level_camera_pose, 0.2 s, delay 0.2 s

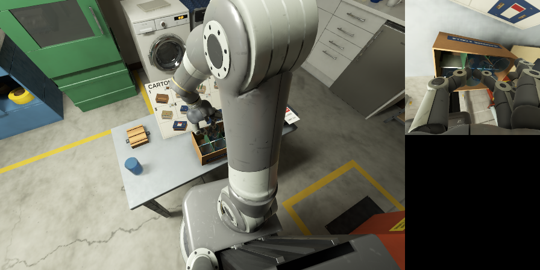R 31 638 432, 34 94 -7, 80 -25 54, 0, tips 0 -12 175, 30 98 175, 0 8 177, -30 95 175. Base. Camera 773, 0 84 54, 100 0 0
R508659358534594493580475554000t500500500i500500500m500500500r500500500 B500500500

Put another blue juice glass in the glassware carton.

R508666358534594493580475554000t500516493m500474485
